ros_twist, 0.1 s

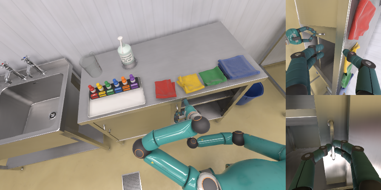R 587 197 632, 99 10 -10, -10 100 0, 3, tips 0 -12 146, 12 7 144, -12 9 145. L 513 194 914, 70 -1 -71, 71 0 70, 49, tips 0 34 145, 12 -33 147, -12 -33 147. Base. Camera 193 364 1665, 53 6 -85, -18 -97 -18

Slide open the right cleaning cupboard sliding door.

right_twist: {linear: {x: -0.001, y: 0.016, z: 0.011}, angular: {x: -0.04, y: -0.08, z: 0.09}}
right_gripper: {position: 0.000}
right_thumb: {thumb_x: 0.000, thumb_y: -0.050, thumb_z: 0.030}
right_index: {index_x: 0.000, index_y: 0.021, index_z: 0.011}
right_middle: {middle_x: 0.000, middle_y: 0.031, middle_z: 0.020}
left_twist: {linear: {x: 0.000, y: 0.000, z: 0.000}, angular: {x: 0.00, y: 0.00, z: 0.00}}
left_gripper: {position: 0.050}
left_thumb: {thumb_x: 0.000, thumb_y: 0.000, thumb_z: 0.000}
left_index: {index_x: 0.000, index_y: 0.000, index_z: 0.000}
left_middle: {middle_x: 0.000, middle_y: 0.000, middle_z: 0.000}
cmd_vel: {linear: {x: 0.000, y: 0.000}, angular: {z: 0.00}}
